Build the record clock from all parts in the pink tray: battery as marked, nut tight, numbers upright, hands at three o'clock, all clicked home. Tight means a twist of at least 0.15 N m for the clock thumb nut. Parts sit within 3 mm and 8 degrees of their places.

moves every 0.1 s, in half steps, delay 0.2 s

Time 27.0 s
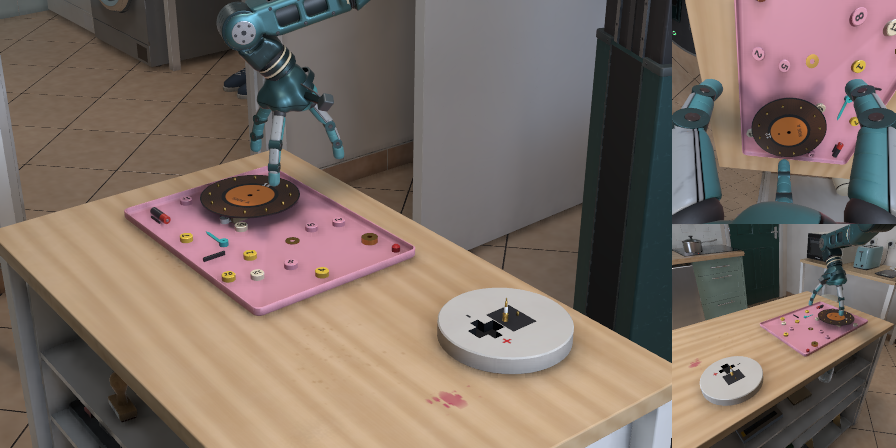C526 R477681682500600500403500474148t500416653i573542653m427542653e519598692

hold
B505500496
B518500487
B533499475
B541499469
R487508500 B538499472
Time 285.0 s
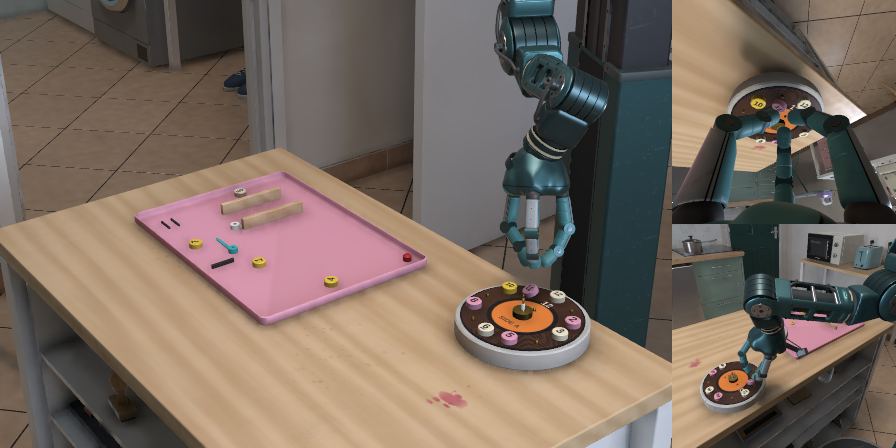C526 R569693607500597474576483437013t500485651i512507651m486508651e575632674

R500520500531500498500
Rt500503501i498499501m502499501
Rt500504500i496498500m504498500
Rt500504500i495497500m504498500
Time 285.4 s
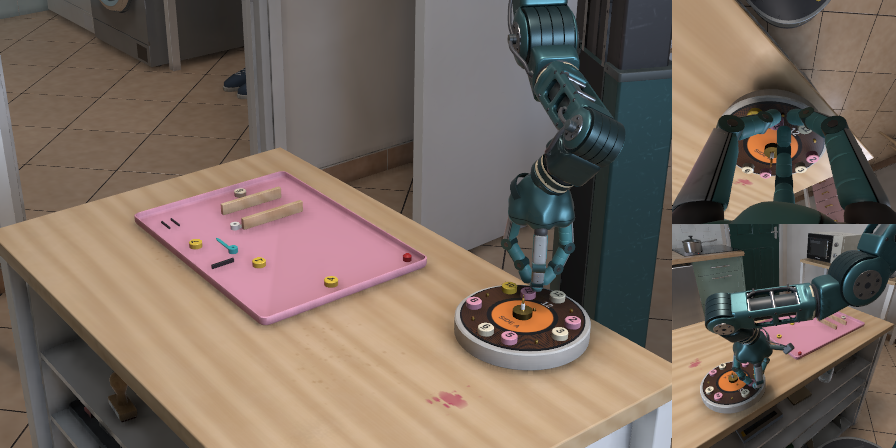C526 R569698607500600500578500437011t500487652i511506653m487508652e576624660

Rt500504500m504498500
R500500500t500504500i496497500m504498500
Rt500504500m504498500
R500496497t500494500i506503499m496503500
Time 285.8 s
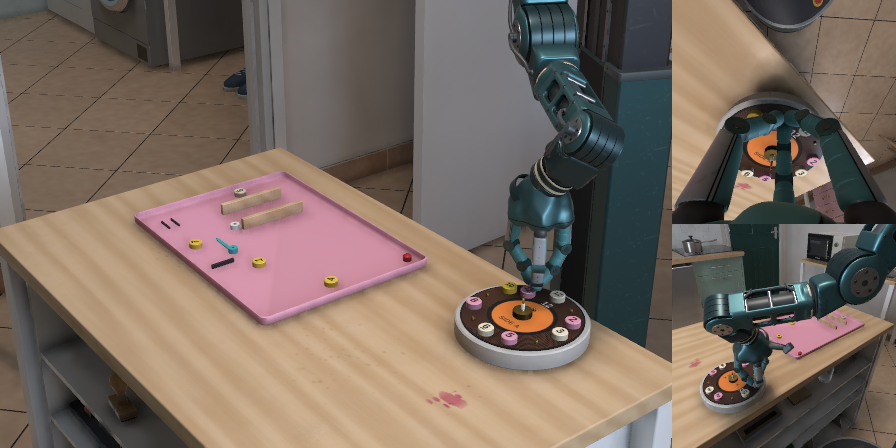C526 R569698607501600500578499437002t500492653i507504653m491505652e576624660

R498488496t500488499i511506498m489506499
R498482496t500483499i515509499m485509499
R500482497t500483500i516509500m485509500
R500488500
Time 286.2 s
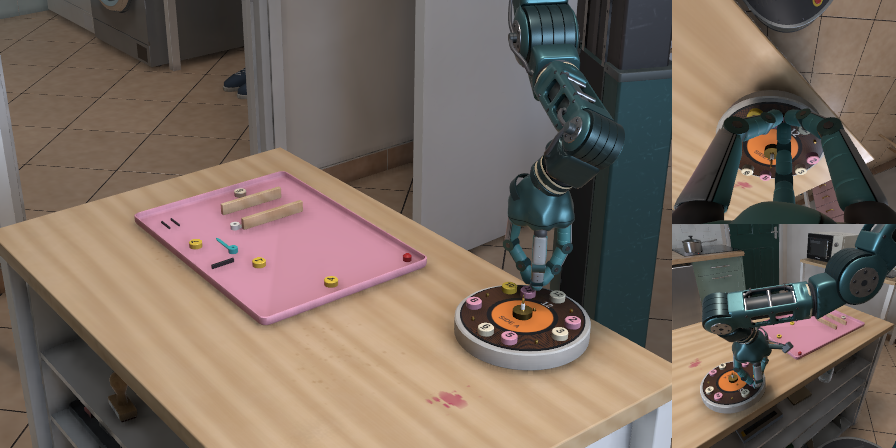C526 R569697607501600500578499437010t500487653i511506652m488507652e576624660

R500494500
Ri502501500
hold
hold
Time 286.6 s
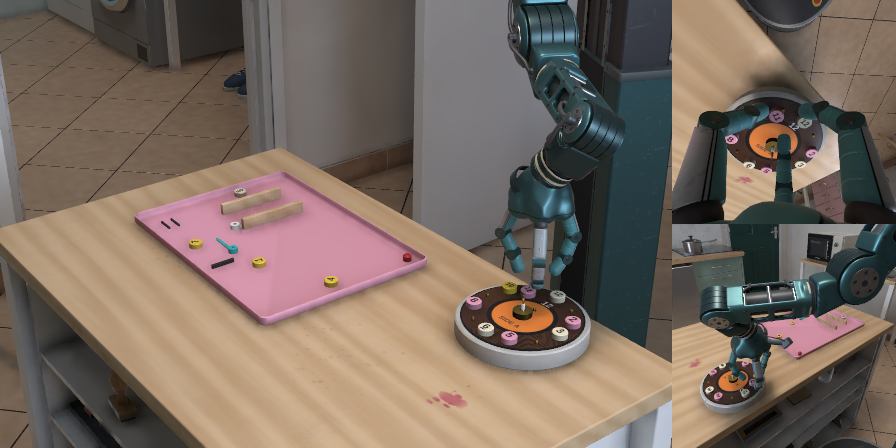C526 R569695606501600500578499437043t500470653i526515652m474515652e576624660

R500488500480500500500m501500500
R500476503462500502500
R500470510452502502500
R498470509451522496500
R498474506450548483500
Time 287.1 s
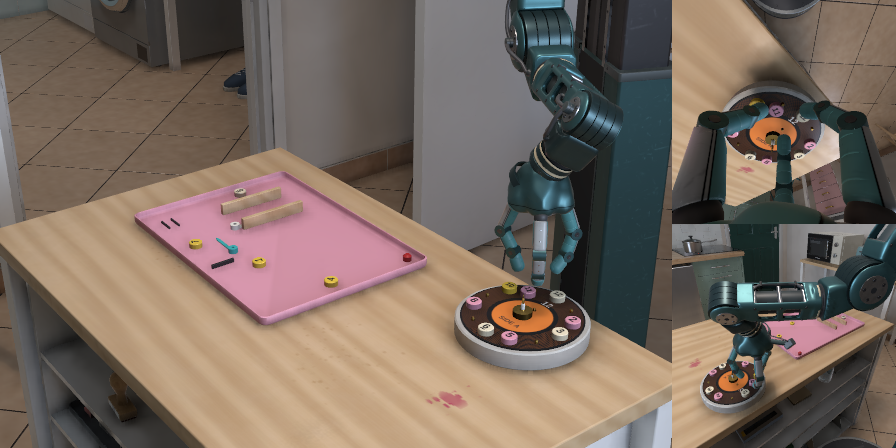C526 R569692606500599483578489438044t500470653i526515652m474515652e575632673

R499480502454568471500
R499488502460578460500
R497494500472582454500
R497496500485582449500
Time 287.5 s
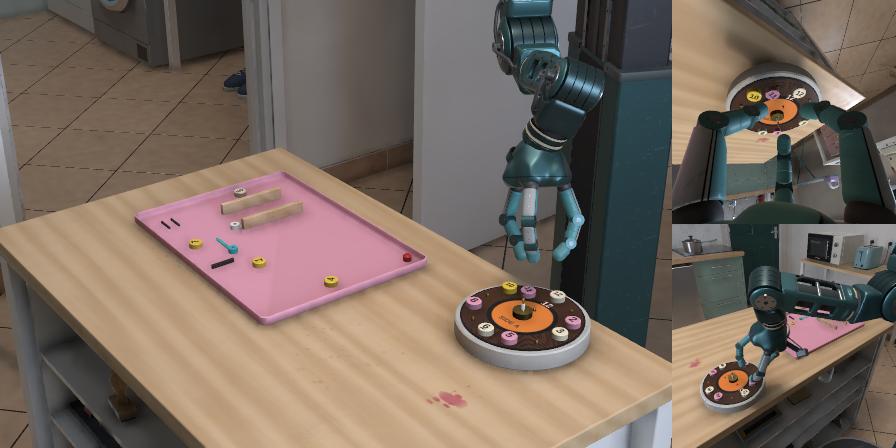C526 R569686606499587451549458424044t500470653i526515652m474515652e572636688

R498496499495582446500
R498498499501582444500
R497500498510582445500
R495502496518582449500
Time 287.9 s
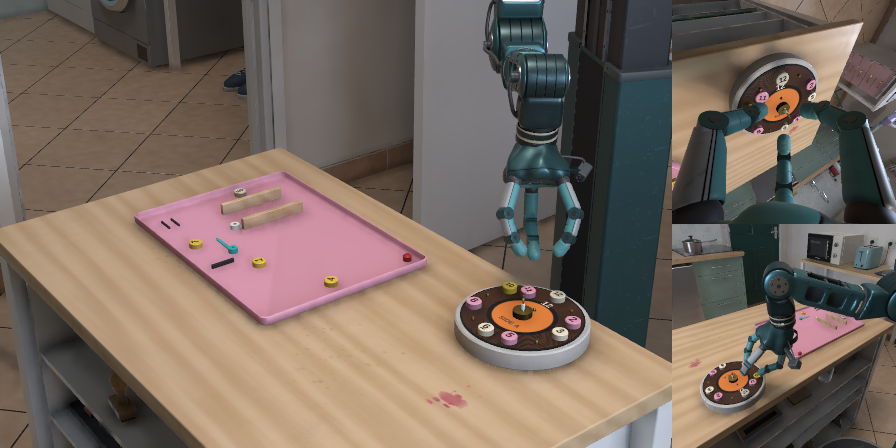C526 R568685606498582443492443418044t500470653i526515652m474515652e570637690

R496504495530582455500
R499508494543580462500
R498510493553578469500
R498512493557576477500
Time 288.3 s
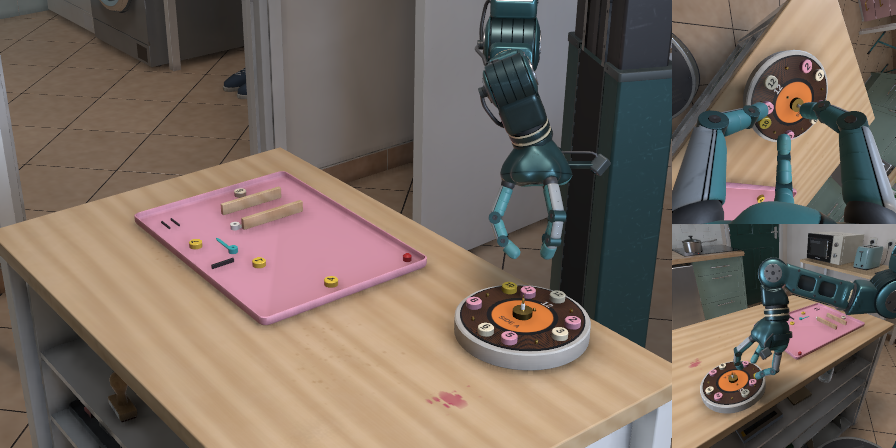C526 R568686606497589455431466437044t500470653i526515652m474515652e567636685

R495510494549580484500
R495508496535586489500
R496506499519594494500
R496504499507596498500
